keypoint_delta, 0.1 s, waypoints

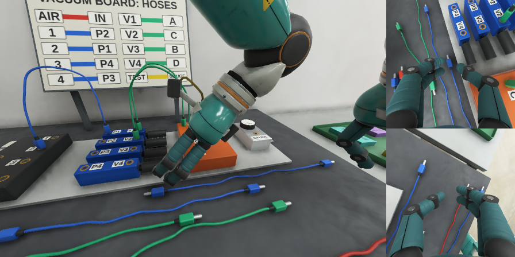R 310 159 165, 41 91 6, 60 -22 -77, 22, tips 0 -20 145, 12 19 146, -12 19 147. L -45 177 186, -63 78 -6, 10 16 98, 22, tips 0 20 145, 12 -19 147, -12 -19 146. Base. Head 0 29. Camera 246, 0 48 88, 100 0 0

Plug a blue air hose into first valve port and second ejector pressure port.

R501500501495501502500499495t500500500i500500500m500502500 L490522488477479504480483512t500501500i500501499m500500500 B500500500 E499500
